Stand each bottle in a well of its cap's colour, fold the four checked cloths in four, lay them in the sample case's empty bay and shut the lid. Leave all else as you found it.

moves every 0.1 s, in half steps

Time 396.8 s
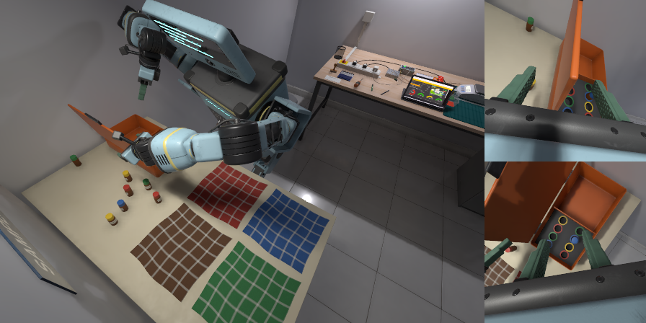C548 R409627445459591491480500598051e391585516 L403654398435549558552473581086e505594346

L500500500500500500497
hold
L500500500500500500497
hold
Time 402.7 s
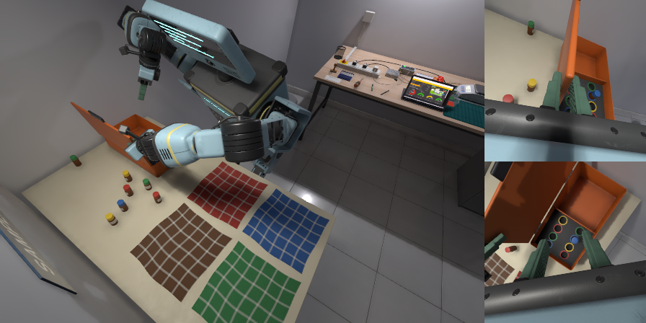C548 R409627445459591491480500598051e391585516 L405653401432550554554483583014e507592346

L504498509492500505500
L506498510492500505500
L507498509492500505500
L507498509494500503500
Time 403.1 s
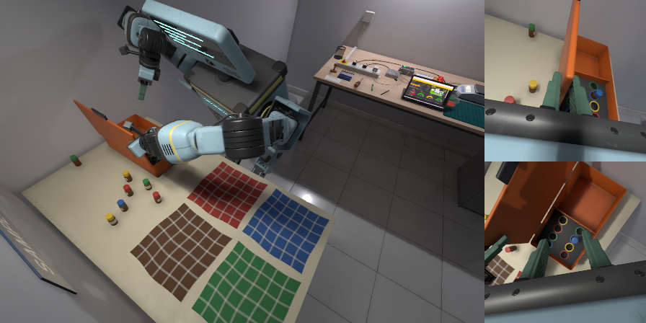C548 R409628445459591491480500598051e391585516 L406652403431550552554489583014e507590347

L505498508494500503500
L507500509492500505500
L507500509492500505500
L503500506495500504500
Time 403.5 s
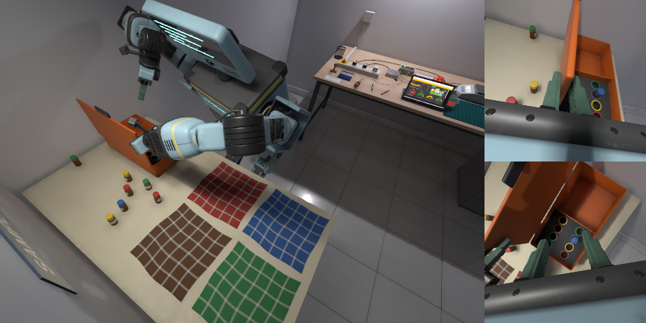C548 R409628445459591491480500598051e391586516 L408652405429551549554496584014e508589348

hold
hold
hold
R496498495 L503500502497500501500
R493496489 L505500508495500504500
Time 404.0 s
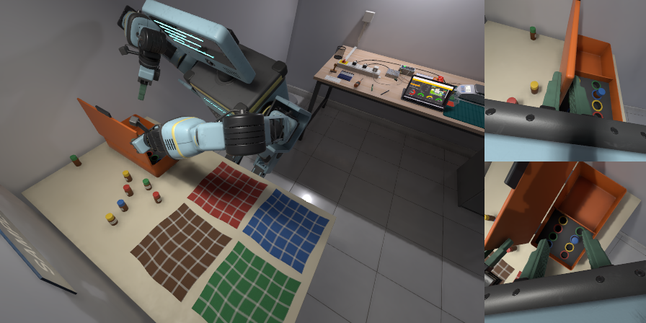C548 R408627445459591491480500598051e391586515 L408652406428550548554498584014e508589348

R489494484e489510480 L507500511491500507500
R486492480e484518472 L509500512489500507500
R482492475e485520470 L510500515486502508500
R482494475e489514475 L510500518486502508500
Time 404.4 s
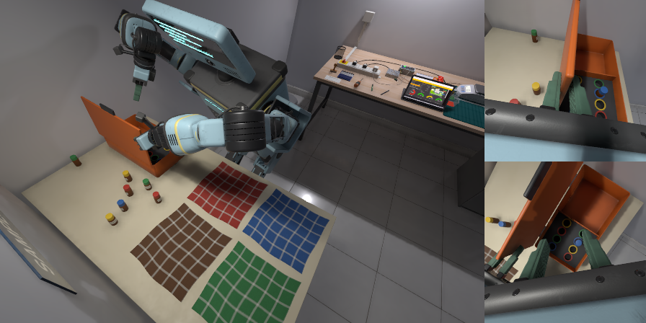C548 R405626441459591491480500598051e388588510 L410652408426550544555507583014e508587349

R482492475e495504481 L510500518488500509500
R481492477 L511500516488500509500
R479494476 L511504516488500509500
R479496476 L511504516486500508500
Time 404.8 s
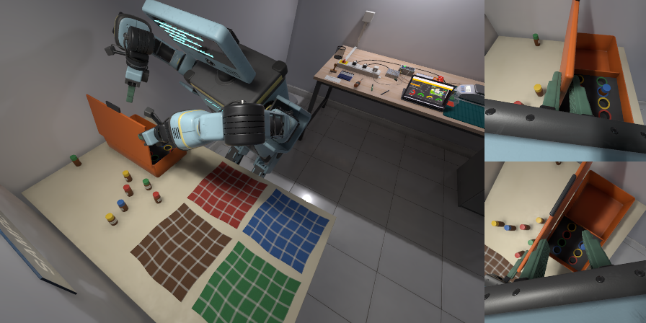C548 R401624436459591491480500598051e387589507 L412652412422549539554519582014e507585351

R476496477 L510504518486500508500
R478496478 L510504518488500509500
R478496478502500501500 L509506517488500509500e489498510
R476498477 L510506515486500508500e488498512
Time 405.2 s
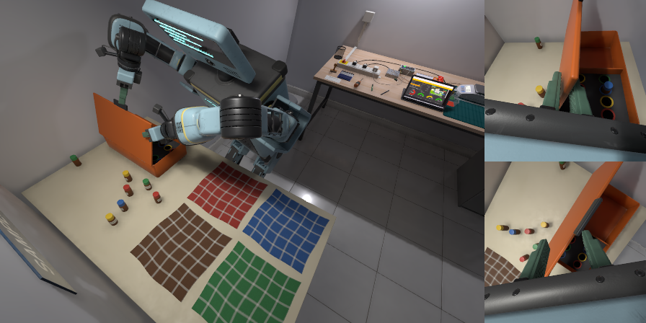C548 R396623431459591492480500598051e387590503 L415653416419548535552531580014e505583354

R476498477 L510506515486500508500
R478498478 L510506515488500509500
R478500478 L511508516487500511500e484506507
R475500479 L510508515485500510500e484510504
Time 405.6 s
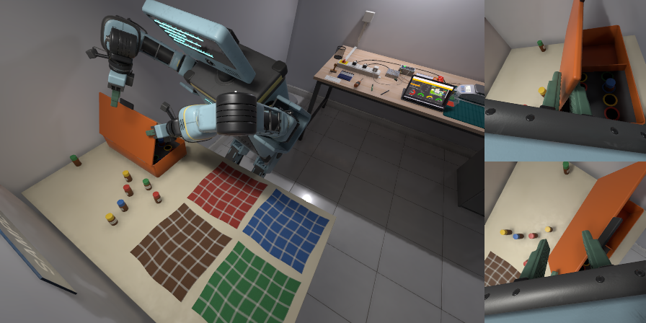C548 R392623426459591492480500598051e386590500 L416654419416546530550541576014e502583356

R475500479 L510508515486500508500e484506507
R476504481 L510508515488500509500e483506509
R475504483 L510510515488500509500e480512507
R472506484 L508510514488500509500e480514507
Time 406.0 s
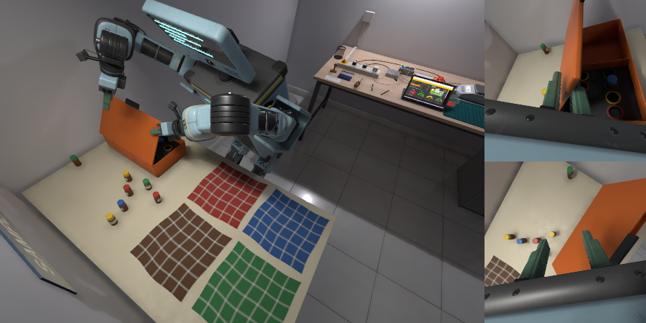C548 R386623421459591492480500598051e386591498 L419657422413542525546553571014e498585358

R472506484 L508510514486500508500e479514508
R471508485 L508512514486500508500e477516507
R473508487 L508512514488500509500e477518507
R472510488 L509512512488500509500e477518512
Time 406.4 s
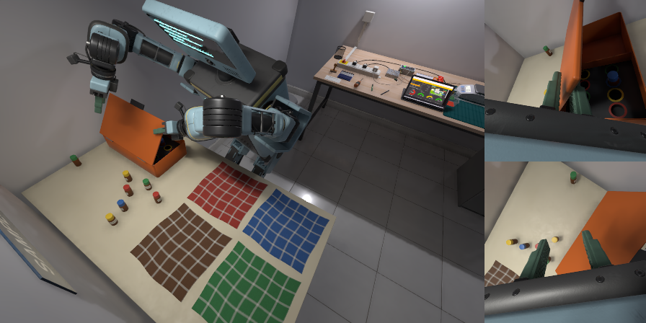C548 R380625418459591492480500598051e385593496 L421659425410539521543563565014e493588360

R471510490 L509512512486500508500e477514515
R476508490 L507510511488500509500e477508519
R479510492 L507510511490500508500e479506520
R481508493 L505508508491500507500e483504518
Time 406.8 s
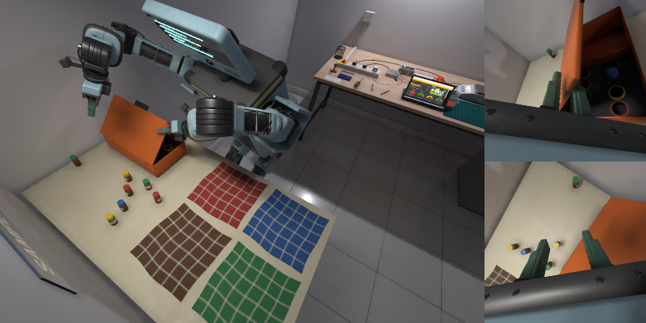C548 R374627416459591492480500598051e384594495 L422661428408535517538571559014e488590364

R484506495 L504508505494500503500e487506513
R490502497 L502506504495500501500
R497502498 L501504503497500501500
L500500500
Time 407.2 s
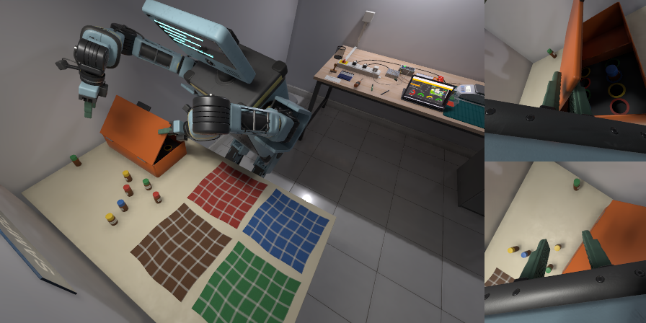C548 R372628415459591492480500598051e384595494 L423663429407534516537574556014e486591366

hold
hold
R491512499
R479526499
R466540499
